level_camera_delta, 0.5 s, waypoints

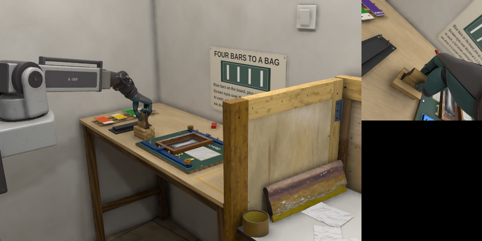R -201 547 1856, 0 100 -1, 82 0 57, 10, tips 14 33 122, 22 57 122, 6 57 122, -8 30 74, -17 31 65. Base. Camera 645, -1 29 96, 100 4 0

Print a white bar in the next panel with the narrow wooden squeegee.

R513441495500500500490t505528487i499488497m499488494r500498493l501500493 B500500500
